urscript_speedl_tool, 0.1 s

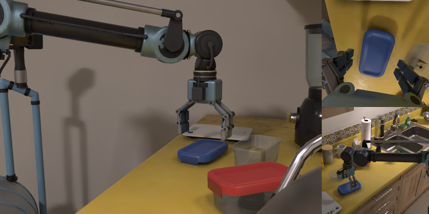R 120 243 941, 0 100 0, 83 0 -55, 120. Camera 304, 0 17 99, 100 1 0

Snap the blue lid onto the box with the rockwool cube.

speedl(in_tool([-0.002, -0.002, 0.047, -0.02, -0.03, 0.00]), a=5)
rq_move(1)
